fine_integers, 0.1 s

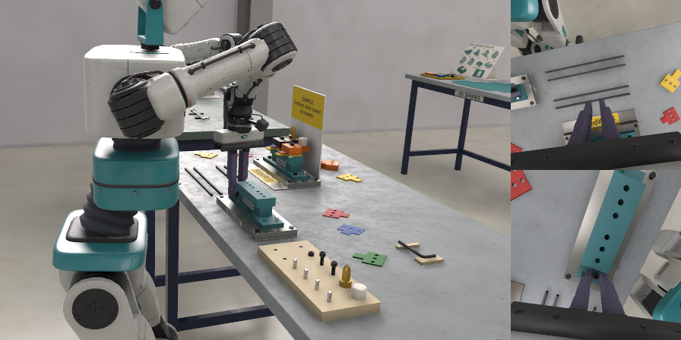R 297 117 48, 0 0 -100, -90 -44 0, 18. L 301 380 152, 0 0 -100, -17 98 0, 17. Base. Camera 88 -1388 546, 16 95 -28, 99 -15 5
29674,11736,4771,-26607,16673,30,1821,30093,37951,15214,-2742,31291,19,1660,0,0,0

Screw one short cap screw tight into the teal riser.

29675,11736,4871,-28266,13678,33,2720,30096,37952,15217,-2743,31290,18,1660,-1,1,-3
